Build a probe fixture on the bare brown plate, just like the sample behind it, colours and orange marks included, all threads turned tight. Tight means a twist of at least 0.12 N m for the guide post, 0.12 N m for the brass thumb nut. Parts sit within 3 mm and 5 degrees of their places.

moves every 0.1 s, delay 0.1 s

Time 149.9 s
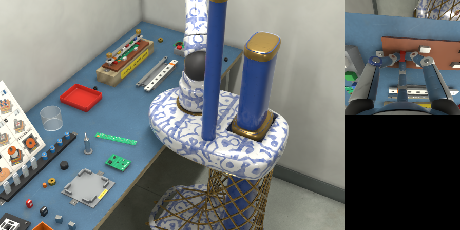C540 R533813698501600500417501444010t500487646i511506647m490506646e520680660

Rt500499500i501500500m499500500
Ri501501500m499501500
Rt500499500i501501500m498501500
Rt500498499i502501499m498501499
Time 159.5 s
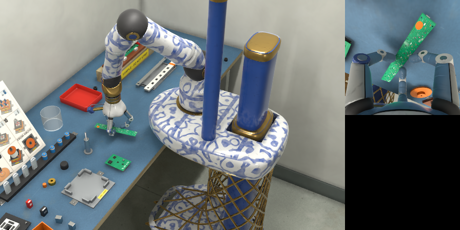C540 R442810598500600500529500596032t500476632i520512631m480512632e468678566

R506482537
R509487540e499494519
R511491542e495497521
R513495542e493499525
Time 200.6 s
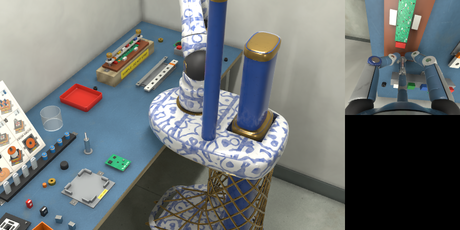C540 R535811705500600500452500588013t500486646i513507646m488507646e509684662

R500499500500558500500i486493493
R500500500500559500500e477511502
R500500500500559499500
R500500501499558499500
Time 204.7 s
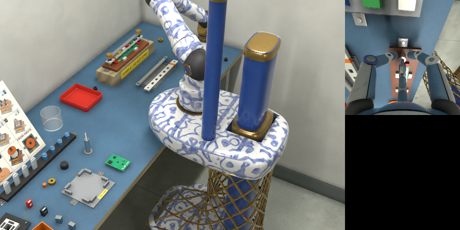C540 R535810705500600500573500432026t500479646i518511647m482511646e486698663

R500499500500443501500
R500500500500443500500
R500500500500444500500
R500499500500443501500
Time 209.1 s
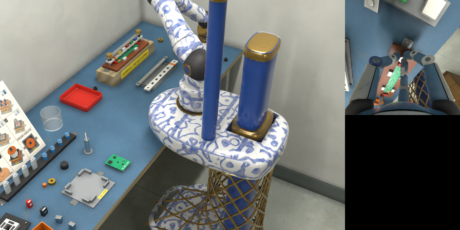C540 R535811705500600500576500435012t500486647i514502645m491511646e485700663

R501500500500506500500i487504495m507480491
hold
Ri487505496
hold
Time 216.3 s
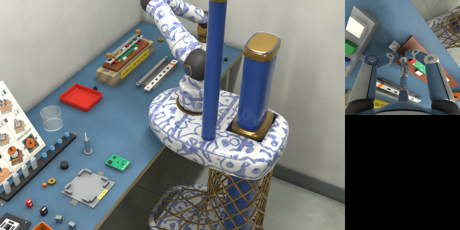C540 R535811705500600500471500404025t500481646i519506646m483513646e480706663

Ri499504501
Rm499499500
hold
hold
R501494500e498501499
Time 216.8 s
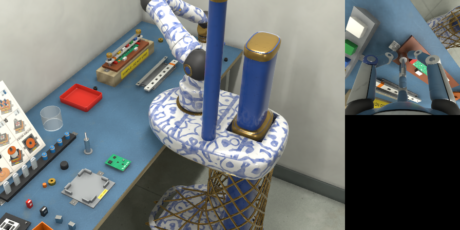C540 R535811705500600500471500404026t500479646i519510647m482511646e480706663

R500487500
R500481500
R500476500
R500473499500499500500
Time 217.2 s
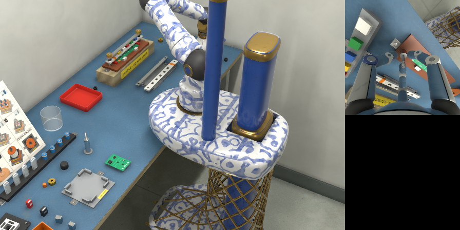C540 R535804705500600500471500404026t500479646i519510647m482511646e479703661

R498473498500497500500t500496500i503502500m497501500
R490480492499488500500t500491500i508505500m492504500
R483487486499477500500t500486500i512507500m488507500
R476493481500468500500t500487500i511507500m489506500
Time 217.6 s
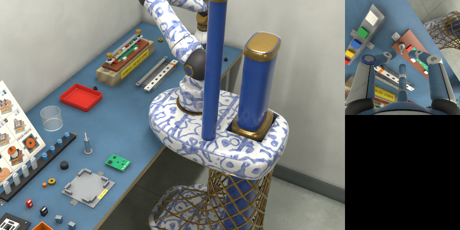C540 R532795702500600500488500401041t500471646i525514647m476514646e477695655

R473497479500463500500e488481476
R472500479499461500500m496502500e489483477
R473500481499461500500e493483478
R474500485500461501500e496484480
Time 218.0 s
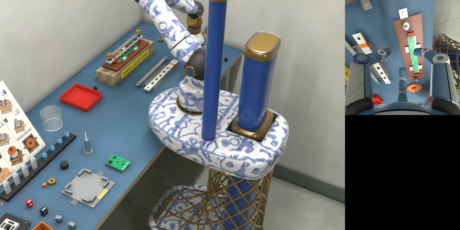C540 R520794693501600500543500410058t500463646i532518647m468518646e473687644

R475500488500461501500e498486482
R474500493499461500500e500487485
R474500497499461500500e501490488
R473502502500461501500e501493492
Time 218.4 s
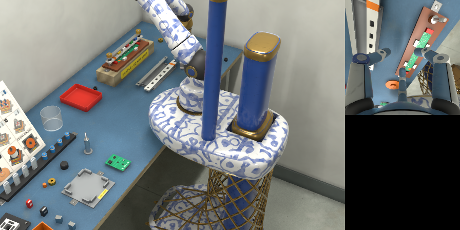C540 R509794690501600500585500448058t500463646i532519647m468518646e473681638

R472505505500461501500
R471509509500461500500
R470513512500461500500
R469516513500461501500
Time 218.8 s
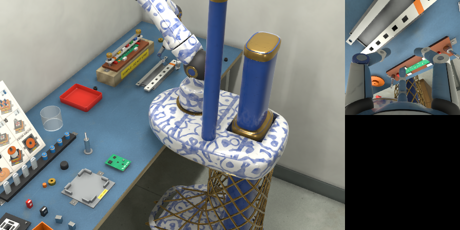C540 R497798693501600500600499504058t500463646i532519647m468518646e472682637

R469518513500462501500
R475515512500470501500
R482511509501478501500
R490505505501488501500
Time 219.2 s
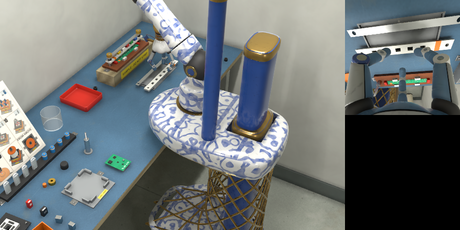C540 R486805698501600500588500548058t500463646i532519647m468518646e471686641

R497502501
R500500500
hold
R500500500
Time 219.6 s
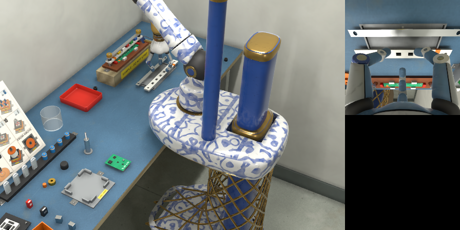C540 R485805698500600500586500551058t500463646i532519647m468518646e471686641

R500505500500500500500
R500511501
R499517501
R499519501500499500500
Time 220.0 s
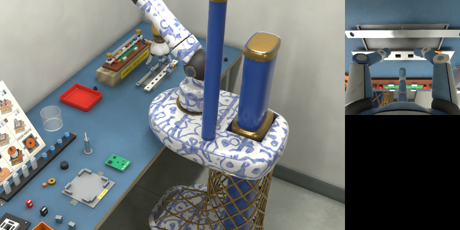C540 R485809698500600500586500551058t500463646i532519647m468518646e471688643

R500516500
R500511500
hold
hold
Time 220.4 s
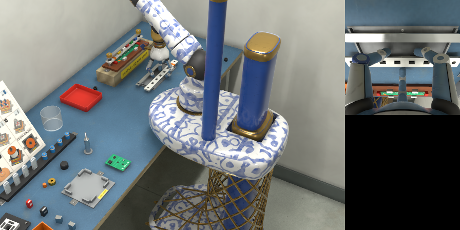C540 R485815698500600500586500551058t500463646i532519647m468518646e470691646

hold
R500500500t500502500i498498500m502499500
Rt500504500i496497500m504498500e498502499
Ri496497500
Rt500504500i495498500m504498500
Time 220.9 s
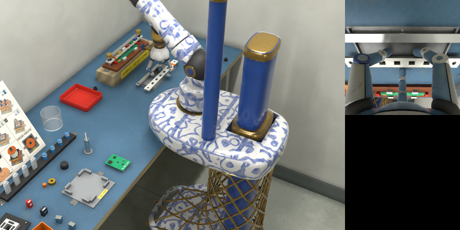C540 R485815698500600500586500551053t500465646i530517647m470517646e470692646

Rt500504500i495498500m504498500
Rt500504500i495498500m504498500
Rt500504500i496497500m504498500
Rt500504501i496497500m504497500
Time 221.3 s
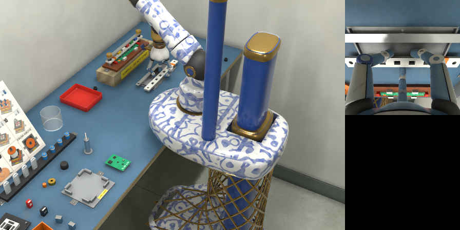C540 R485815698500600500586500551042t500471646i524514647m475515647e470692646

Rt500504501i496497500m504497500
Rt500504500i499500500m499500500
Rt500506500
Rt500506500
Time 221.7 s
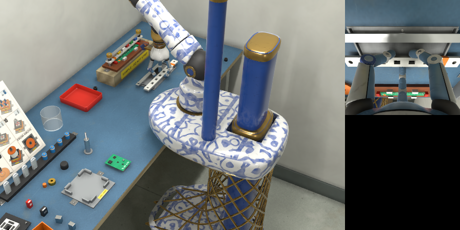C540 R485814698500600500586500551038t500475647i523513647m474515647e470692646

Rt500506500
Rt500502499i497499499m503498499
Rt500504497i493496497m508495497
Rt500506496i489494495m513493495
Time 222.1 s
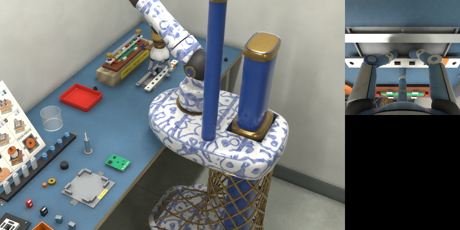C540 R485814698500600500586500551036t500478647i521513646m474515647e470692646

Rt500508497i489494496m513492495
Ri492497497m513492495
Ri493499498
Ri493501498m511492496
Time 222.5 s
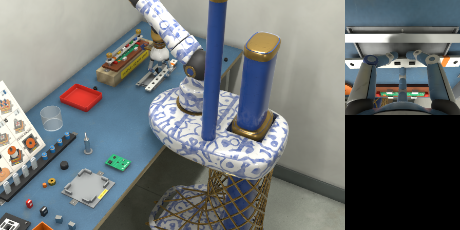C540 R485815698500600500586500551029t500480646i517508645m475515646e470692646

hold
R500498500
R500494500
R500488501500498501500t500504498i495502499m510492496
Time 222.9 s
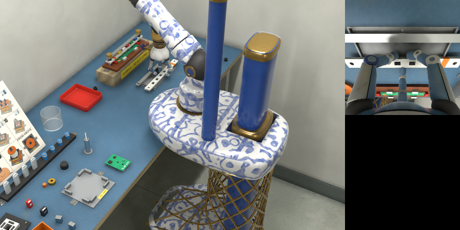C540 R485814698500600500586500551030t500481646i517509645m475515647e470691645

R503481505500490501500t500502499i496503500m508493497
R506477509500481500500
R507477514500471500500t500504498i495497497m510494496
R508479517500464500500t500505498i494496497m512494496
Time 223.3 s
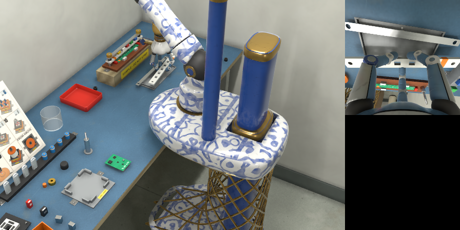C540 R486805702500600500570500572030t500480646i517510645m474514647e474686645

R510481518500462500500t500506497i493496496m513493495
R510481518501462501500i493498497
R510482517501462501500e517493507
R511483517501462500500m512492495
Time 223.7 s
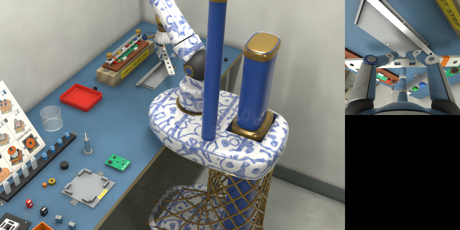C540 R490797710499600501520500598028t500481645i517507644m475515647e482682648

R511485515500462500500t500505498
R513487512501462500500i493500498m512491495
R516491505501462501500
R517496497501463501500
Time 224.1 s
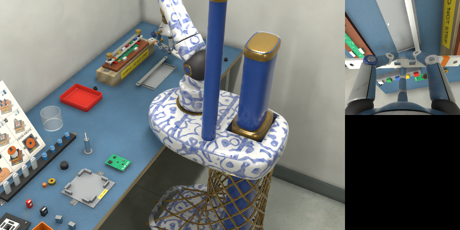C540 R496792714498600501464499593028t500481645i516507644m475515647e491679650

R519498491501463500500
R520499486501462500500
R521499481501461500500
R521499476501462500500
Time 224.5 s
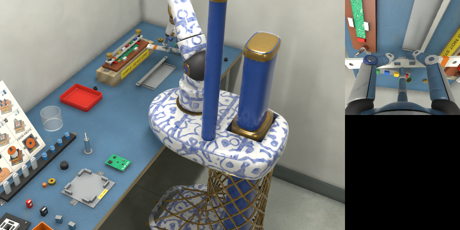C540 R503791710498600501425497566028t500481645i516507645m475515647e498675650

R521499472501462500500
R521500468501462500500
R521501465501462500500
R520502461501462499500
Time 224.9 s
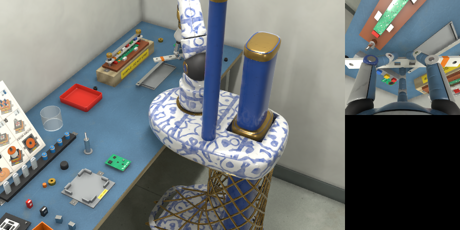C540 R514792696497600502400497508028t500481645i516507645m475515647e512666643

R519506459501463499500i493501497m511491495
R517510460500465500500
R513510468500471500500
R509507477500480500500i495498498m513493495
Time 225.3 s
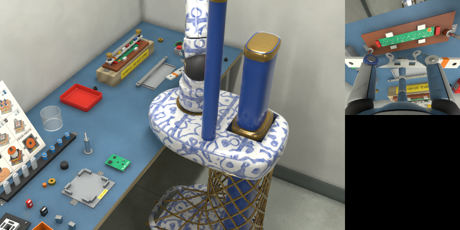C540 R521795680496600502408498460028t500481645i515508644m474514647e520662638

R504504487500490499500
R501501496500497500500
hold
hold
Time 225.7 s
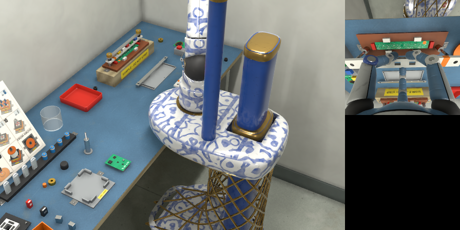C540 R522796677496600502413498451028t500481645i516507644m475515647e522662638

R501501500i493500498m511492496
R501503501501501501500
R500504501
R500504500501500501500
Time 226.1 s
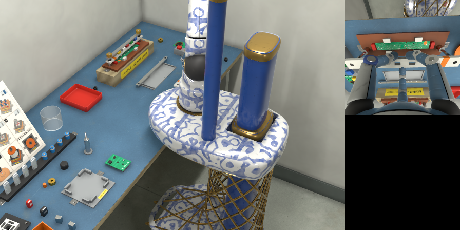C540 R523797678496600503412498452028t500481645i516507644m475515647e523662638

R500503500501500501500
hold
hold
hold
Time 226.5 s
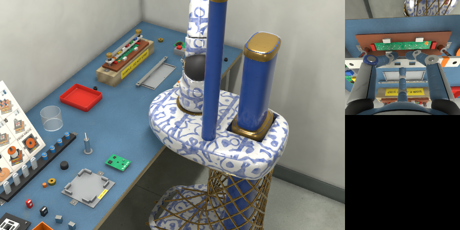C540 R522798678495600504412497452028t500481645i516507644m474515647e524663639

hold
R500500499500499500500
R500501499
R500502499500499501500
R500503500
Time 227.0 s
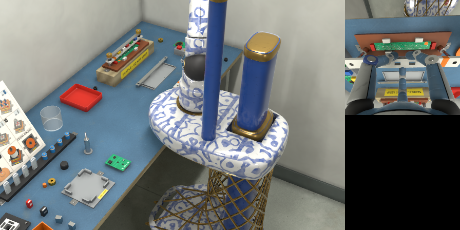C540 R522799677494600504413497451028t500481645i516507644m474515647e525663640

R500504500i493500497m511491495
R500503500
R500502500
R500501500
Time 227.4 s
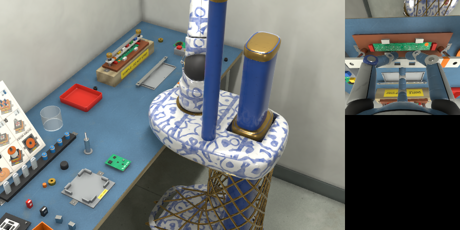C540 R523800677494600504413496451028t500481645i516507644m474514647e525664641

hold
hold
R500503500
R500506500
R500510500
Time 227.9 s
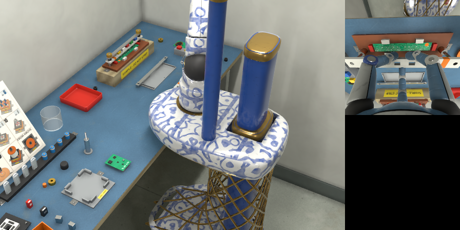C540 R522801677494600504413496451028t500481645i515507644m474514647e525665642

R500513500
R500514500
R500513500
R500510500
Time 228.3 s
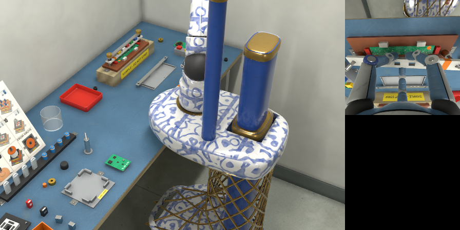C540 R522807677494600504413496451027t500481645i515506643m474514646e527668647

R500507500t500504499i496501499m509493497
Rt500501499i498500499m503498499
Rt500499500i500500499m499500500
Rt500498500i501501500m499500500
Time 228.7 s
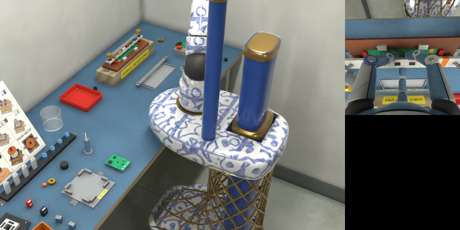C540 R523809677494600504413497451028t500481645i516506644m473515647e527669649

Rt500498500i502501500m499500500
Rt500497500i502502500m498501500
Rt500492501i507505501m495503500
Rt500488501i510508502m493504500
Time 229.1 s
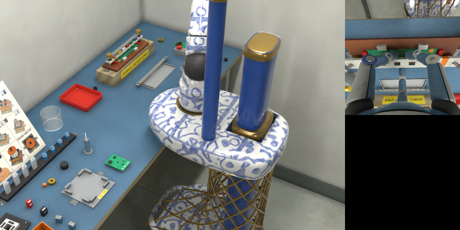C540 R522809677494600504413496451032t500479645i517507643m472516647e527669649

Rt500490501i510508502m496503499
Ri507506502m500501500
Rm503499500
Rm504498500
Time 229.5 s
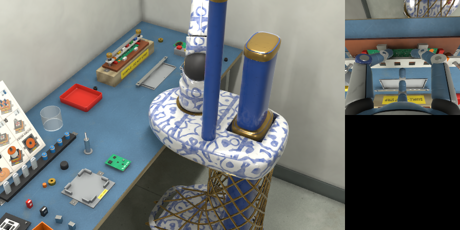C540 R522809677494600504413496451053t500467646i528516646m467519647e527669649

hold
Rt500499500
Ri501501500
R500499500
R500494500
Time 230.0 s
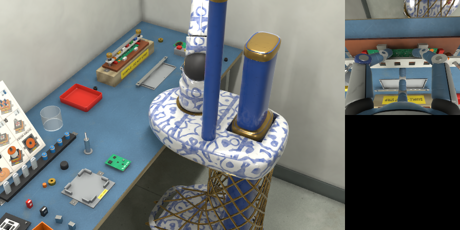C540 R522809677494600504413496451052t500466646i529517646m470517647e527669649

R500487500499503500500t500502500i498499500m502499500
R501478500499512500500t500504500i496498500m504497500e485486482
R502472501498522499500e481483476
R502471500497531499500t500504500i496498500m504497500e481485476
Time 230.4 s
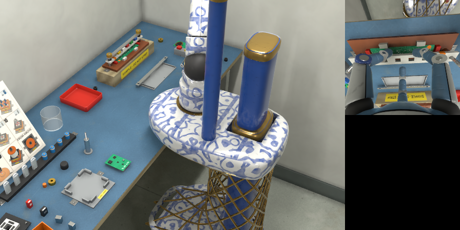C540 R523802677494600504408496462047t500469646i527516646m473516647e522664641

R504476500497536499500t500504500i497498500m504498500e483489480
R503485501497538500500t500504500i497498500e485494489
R503493502497538499500i496498499m504498499
R503498508497537499500i499499500m501499500
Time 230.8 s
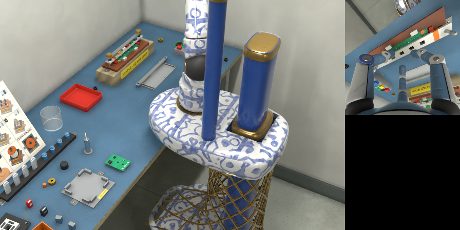C540 R524794677496600502401496513038t500473646i523514646m477513646e516661636

R503500517498535499500t500501499i498498499m503498499
R503501533499530499500t500505499i494496498m507496498
R504501545499525499500t500501500i499500500m501500500
R504501551499519499500t500503500i496498499m504498499
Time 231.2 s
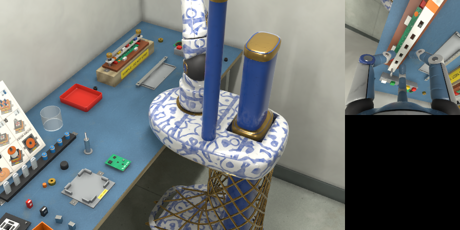C540 R525793685498600501416498554032t500475645i521512645m480511646e512664640

R504500552500516499500t500497502i503502502m496503502
R503502551500513499500t500498501m496502501
R503504550501511500500
R504506548501510500500t500499500
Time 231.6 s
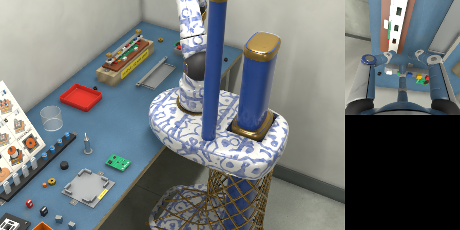C540 R526794709500600499433500575034t500475647i521512646m479512646e507677655

R504506546501510500500
R503507544501510500500
R503508542501509500500
R503507534501507500500
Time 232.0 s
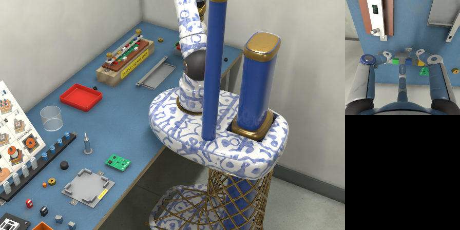C540 R527797728500600499445501584035t500474647i522513647m478513646e507690666

R502505525501505500500e500522513
R501502513
hold
R501500500
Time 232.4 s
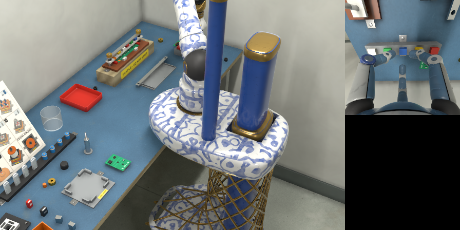C540 R528799737500600499450501587035t500474647i522513647m477513646e507696670

hold
R500501500
R500503500
R500507500500499500500
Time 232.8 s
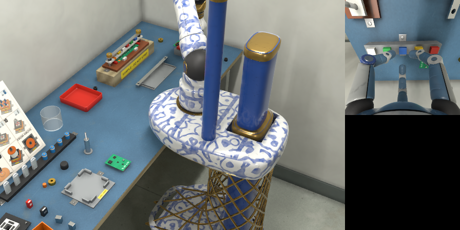C540 R528799737500600500450500587035t500474647i522513647m477513646e508696670

R500512501
R500515501500499499500
R500516500500499499500
R500515500500499500500
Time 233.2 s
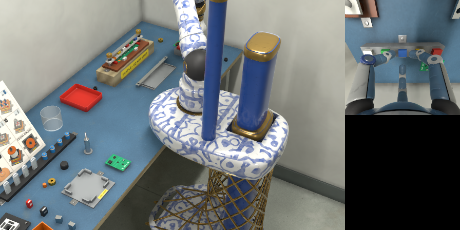C540 R528804738500600500449501586035t500474647i522513647m477513646e508700671

R500511500
R500506500
hold
R500500500
